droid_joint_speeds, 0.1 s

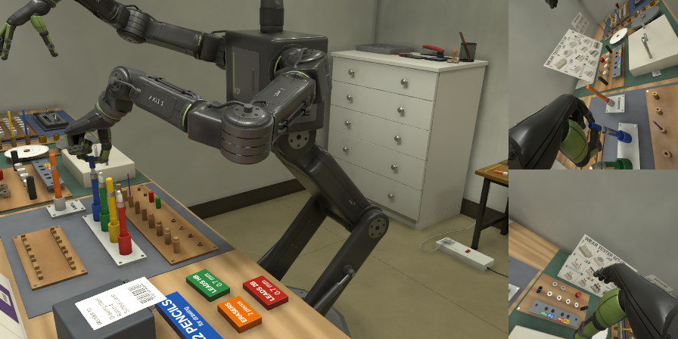R joints 106 37 -72 74 -108 90 -146, 606 -233 355, 0 0 -100, 100 0 0, 96, tips 15 -12 123, 21 106 124, 4 106 125, -13 107 122, -28 104 102. L joints 76 40 -71 106 64 -64 16, 525 81 142, 14 3 -99, -68 73 -7, 2, tips 18 -34 106, 18 -57 108, 6 -44 68, -10 -41 61, -21 -40 55. Torso joints 377. Base. Camera 629 1128 505, -41 -84 -36, -90 44 0

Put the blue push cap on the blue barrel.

[0.00, 0.00, 0.00, 0.00, 0.00, 0.00, 0.00, 0.00, 0.000, 0.000, 0.000, 0.000, 0.000, 0.000, 0.000, 0.000, 0.000, 0.000, 0.000, 0.000, 0.000, 0.000, 0.000, -0.08, 0.00, -0.02, 0.00, -0.08, 0.06, 0.01, 1.00, 0.000, 0.000, 0.000, 0.000, 0.000, 0.000, 0.000, 0.000, 0.000, 0.000, 0.000, 0.000, 0.000, 0.000, 0.000, 0.000, 0.000, 0.000, 0.00]
